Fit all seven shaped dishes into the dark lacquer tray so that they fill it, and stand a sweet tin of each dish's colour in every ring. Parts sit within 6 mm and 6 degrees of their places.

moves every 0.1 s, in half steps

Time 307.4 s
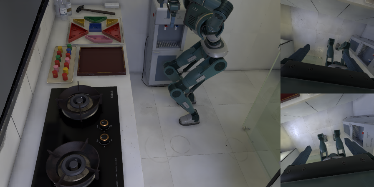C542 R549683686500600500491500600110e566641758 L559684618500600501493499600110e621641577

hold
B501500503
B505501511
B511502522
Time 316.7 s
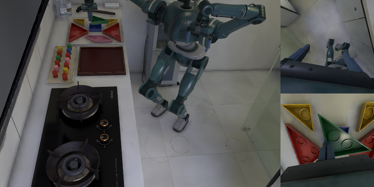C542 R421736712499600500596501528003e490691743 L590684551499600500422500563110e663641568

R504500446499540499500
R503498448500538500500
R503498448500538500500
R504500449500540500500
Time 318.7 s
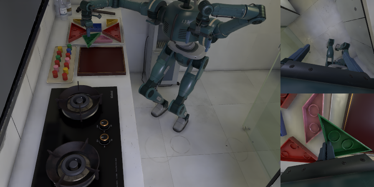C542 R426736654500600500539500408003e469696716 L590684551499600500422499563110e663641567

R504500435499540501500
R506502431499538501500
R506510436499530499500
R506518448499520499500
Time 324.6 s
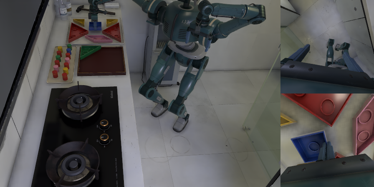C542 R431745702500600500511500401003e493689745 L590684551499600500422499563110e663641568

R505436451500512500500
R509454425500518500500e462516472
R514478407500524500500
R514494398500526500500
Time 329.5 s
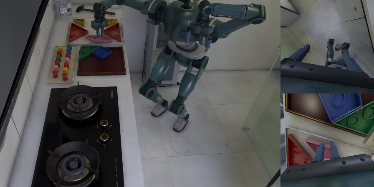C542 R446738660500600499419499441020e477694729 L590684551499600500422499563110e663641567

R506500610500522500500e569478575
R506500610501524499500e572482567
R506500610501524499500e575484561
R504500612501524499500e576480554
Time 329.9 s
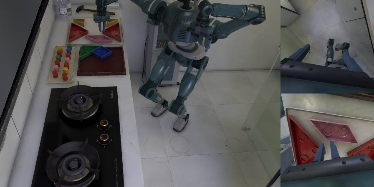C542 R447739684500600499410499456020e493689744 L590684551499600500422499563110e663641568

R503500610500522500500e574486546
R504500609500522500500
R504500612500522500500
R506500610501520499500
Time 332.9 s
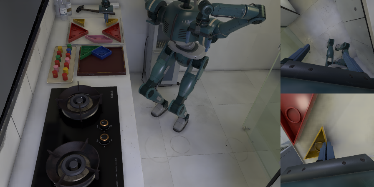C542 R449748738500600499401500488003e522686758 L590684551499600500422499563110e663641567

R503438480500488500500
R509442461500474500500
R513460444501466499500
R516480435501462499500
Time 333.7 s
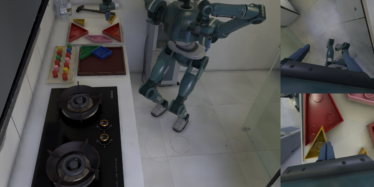C542 R454735718500600500414500449003e518686757 L590684551499600500422500563110e663641568

R514500442500460500500
R513500444499460499500
R514500445499462499500
R514500445500462500500
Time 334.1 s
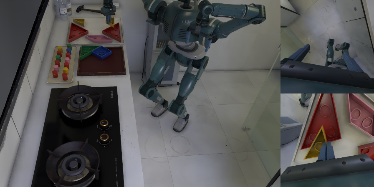C542 R457735706500600500433500426003e513686755 L590684551499600500422499563110e663641568

R513500447500462500500
R511500448500462500500e466512488
R513500447499462499500
R511498445499460499500
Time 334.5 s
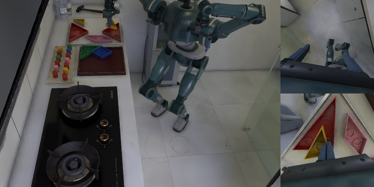C542 R460736693500600500459500409003e506688752 L590684551499600500422499563110e663641567

R511498448500460500500
R511500448500462500500
R513500447500462500500
R513500447500462500500
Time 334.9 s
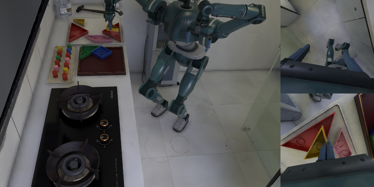C542 R463735682500600500488500401003e497689748 L590684551499600500422499563110e663641567

R513500447499462501500
R511500448497462500500
R513500447499462499500
R513500444500460500500
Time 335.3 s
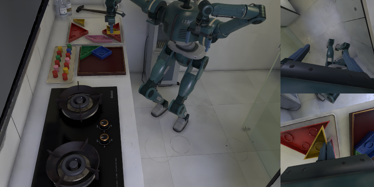C542 R465736670500600499517499401003e489690741 L590684551499600500422499563110e663641567

R513498444500462500500
R513498444500462500500
R514500442500462500500
R514500440500460500500
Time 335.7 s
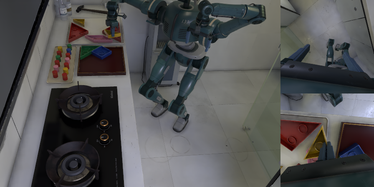C542 R468735659500600500541499409003e479693732 L590684551499600500422499563110e663641567

R514500437500460500500
R514500434500462500500
R516502432499462501500
R516506430499464501500
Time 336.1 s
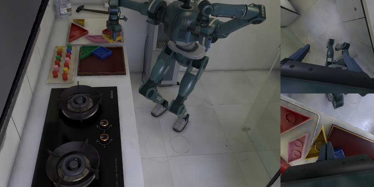C542 R472736644500600500568500427003e470697718 L590684551499600500422500563110e663641567

R514512437500472500500e470510437
R511518451500482500500
R506512472
hold
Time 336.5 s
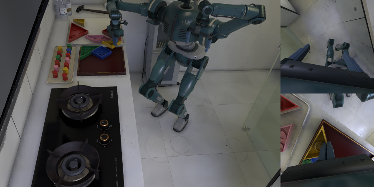C542 R474738633500600500578500438003e465699707 L590684551499600500422499563110e663641568

hold
hold
hold
hold
R500508503
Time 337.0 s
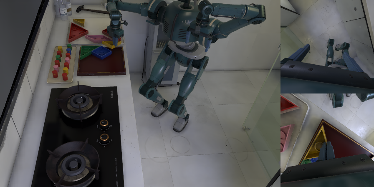C542 R474739633500600499578500438003e465699707 L590684551499600500422499563110e663641568

R500518503499500501500
R500522503
R499522499
R499522496
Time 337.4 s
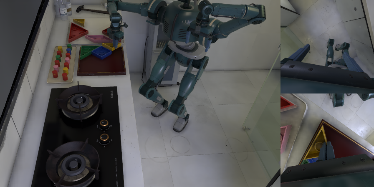C542 R474744633499600499578500438003e466699708 L590684551499600500422499563110e663641568

R499522496
R499522499
R499520501
R499512501
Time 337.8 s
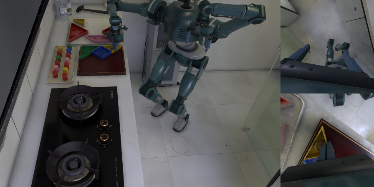C542 R474748633499600499578500438003e466701708 L590684551499600500422499563110e663641568

hold
hold
R500502500500500500518
hold
hold
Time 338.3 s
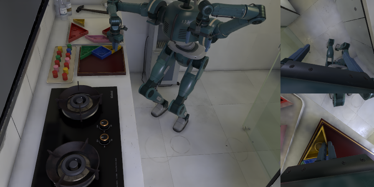C542 R474748633500600499578500438012e466701708 L590684551499600500422499563110e663641568

hold
hold
hold
R499486501
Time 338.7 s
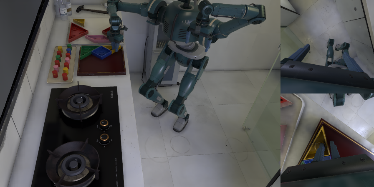C542 R474748633500600499578500438021e466701708 L590684551499600500422499563110e663641568

R499462501
R486450514500508500500
R462460536500522500500
R446474551500534500500
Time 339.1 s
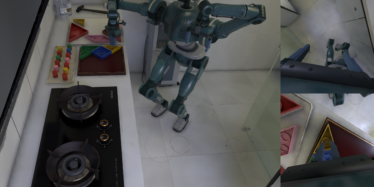C542 R470740637499600499573500432021e467698711 L590684551499600500422499563110e663641568

R445488552501538499500
R448496550501538499500
R452500548500538500500
R454500547500540500500
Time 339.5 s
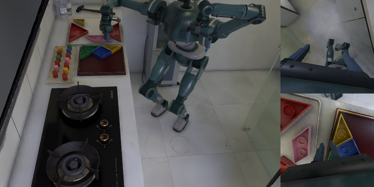C542 R459738648500600499551499414021e472696721 L590684551499600500422499563110e663641568

R452502546500538500500
R451502547501538501500
R448504552501540501500
R452510548500534500500
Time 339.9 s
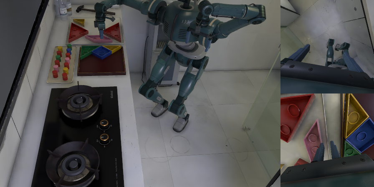C542 R447739659500600499521499402021e476694727 L590684551499600500422499563110e663641568

R459520539500526500500
R474520525501516499500
R488510511
hold
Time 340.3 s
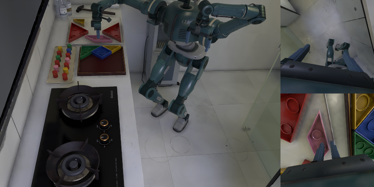C542 R442742664501600499511499401021e477694730 L590684551499600500422499563110e663641568

hold
R500500500
R500502500
R500518500
R500534500
R500538500
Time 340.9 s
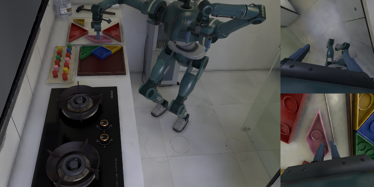C542 R442746664501600500511500401021e478694730 L590684551499600500422499563110e663641568

R500532500
R500518500
hold
hold
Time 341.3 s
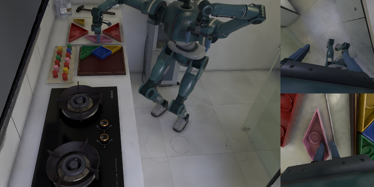C542 R442750664501600500511500401021e478694730 L590684551499600500422499563110e663641568

R500500500500500500479
hold
hold
hold
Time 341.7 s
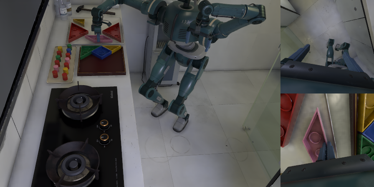C542 R442750664501600500511500401003e478694730 L590684551499600500422499563110e663641568

R500496500
R500474500
R500450494501498501500
R499440482501488501500
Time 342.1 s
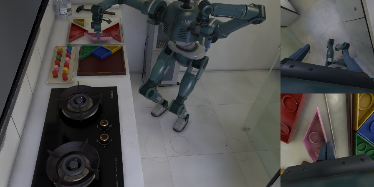C542 R442745663500600500512500401003e477694730 L590684551499600500422499563110e663641568

R498442466500476500500
R496458452500468500500
R496478443500464500500
R496492440500462500500
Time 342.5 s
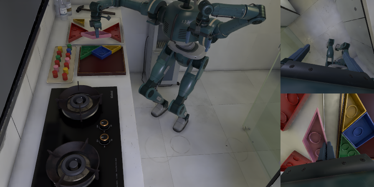C542 R441736652500600500537500407003e472696721 L590684551499600500422499563110e663641568

R494496442500462500500e473504451
R496498446500464500500
R497498448500464500500
R496500449500462500500
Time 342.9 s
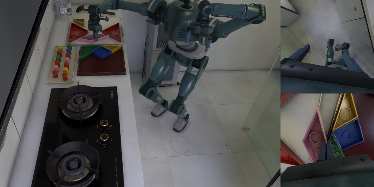C542 R440735641501600500561500421003e467698710 L590684551499600500422499563110e663640567

R496498449499462501500
R497500450499464501500
R497500450500462500500
R494500450500462500500
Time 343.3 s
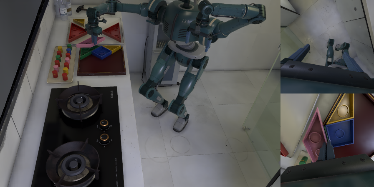C542 R440735630501600500581499441003e464699700 L590684551499600500422499563110e663640567

R496498449500462500500
R496498449499464501500
R496498449499464501500e493494452
R497498448500462500500
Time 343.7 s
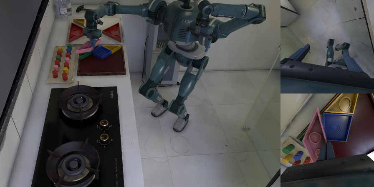C542 R439735619501600499594499466003e462699690 L590684551499600500422500563110e663641567

R497498445501462501500
R496500446501464501500
R496500443499462501500
R496502438499462501500
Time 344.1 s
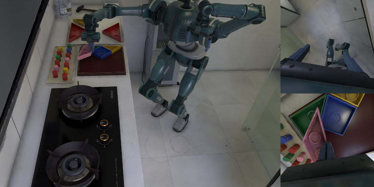C542 R438735606500600500600500494003e462698677 L590684551499600500422500563110e663641568

R494506436500464500500
R496512443500474500500
R495516455499484501500
R496512473499492501500
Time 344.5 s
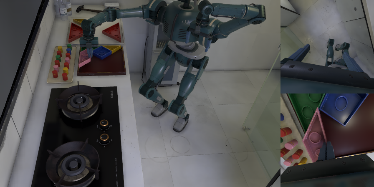C542 R437738595500600500599500511003e463698665 L590684551499600500422500563110e663641568

R500504492
hold
hold
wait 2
R497506503501500499500
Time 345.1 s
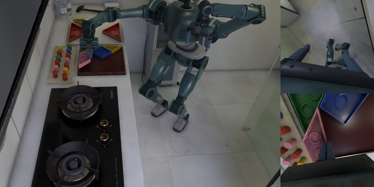C542 R437738595500600500599500511003e464698664 L590684551499600500422499563110e663641568

R497516506503500494500
R498522504
R500522503
R500522503
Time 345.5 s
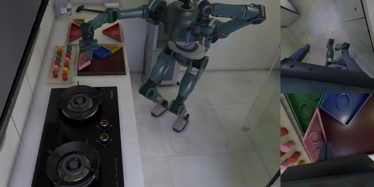C542 R437743596503600501599497511003e464700664 L590684551499600500422499563110e663641568

R500520503
R500520503
R499518501
R497512500
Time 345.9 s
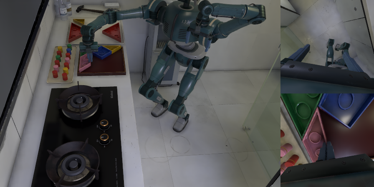C542 R437747596503600501599497511003e464702665 L590684551499600500422499563110e663641568

hold
hold
R500500500
R500500500500500500517
hold
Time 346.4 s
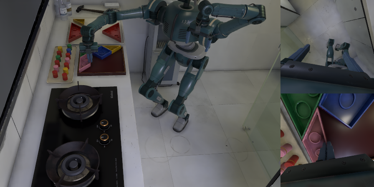C542 R436748596502600500599498511006e464702665 L590684551499600500422499563110e663641568

hold
hold
R500496500
R501478501
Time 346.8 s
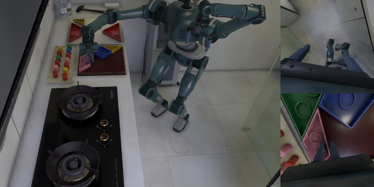C542 R436748596502600501599497511020e464702665 L590684551499600500422499563110e663641568

R500458508
R492454541
R483466577
R476482597
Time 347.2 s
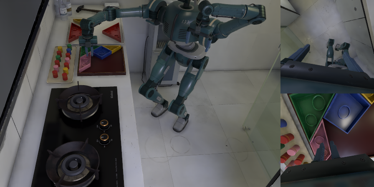C542 R435740602502600500599498511020e462699672 L591684551499600500422499563110e663641568

R476494603
R478500604
R479500603500500500500
R479500603
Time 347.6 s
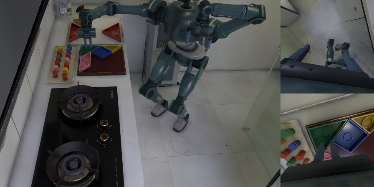C542 R430738624502600500599498511020e462699692 L590684551499600500422499563110e663641568

R478500604
R478500604
R478502604
R478500604
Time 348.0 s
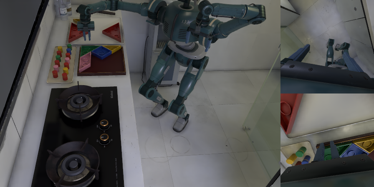C542 R425738649502600500599498511020e466698710 L590684551499600500422499563110e663641567

R478500604
R478500604500500503500
R476500606
R478500601
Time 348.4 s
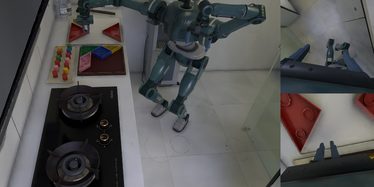C542 R420738672501600500599499512020e473696723 L590684551499600500422499563110e663641568

R476500603
R476500603
R478500604
R478500604
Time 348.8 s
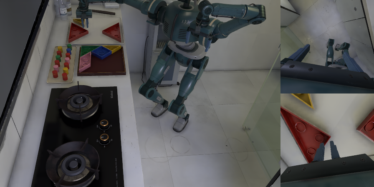C542 R414738694501600500599499512020e479693732 L590684551499600500422499563110e663641568

R478500601
R476500603
R478500604
R479502603
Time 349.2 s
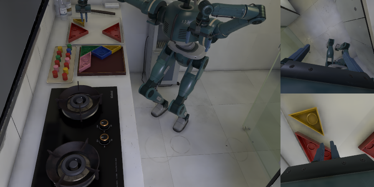C542 R409739716501600499599499512020e482692735 L590684551499600500422499563110e663641568

R479506597500500503500
R484516573
R490522548
R495516521
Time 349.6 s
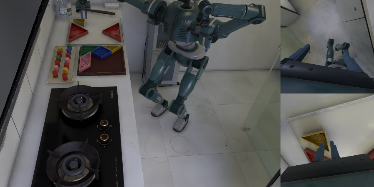C542 R406742733500600499599500511020e481692734 L590684551499600500422499563110e663641568

R497504506
hold
hold
R500518500
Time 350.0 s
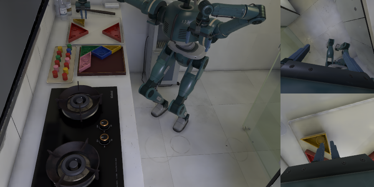C542 R406742734499600499599501512020e481692734 L590684551499600500422499563110e663641568

R501536501
R501540501
R500532500
R500518500
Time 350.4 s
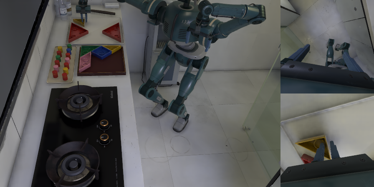C542 R406750734499600500599501511020e481692734 L590684551499600500422499563110e663641568

hold
hold
R500498500500500500480
hold
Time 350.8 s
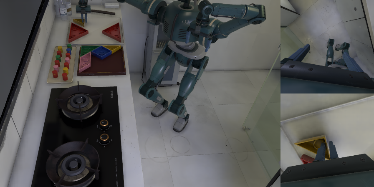C542 R406750734499600499599501511015e481692734 L590684551499600500422499563110e663641568

hold
hold
R500496500
R499476499e499508501
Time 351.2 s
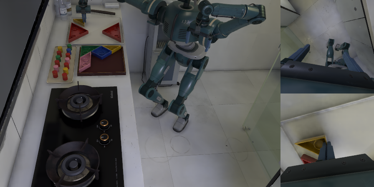C542 R406749734500600500599501512003e481692734 L590684551499600500422499563110e663641568

R502452493
R509438472500504500500
R517436448501508499500
R525456421500512500500
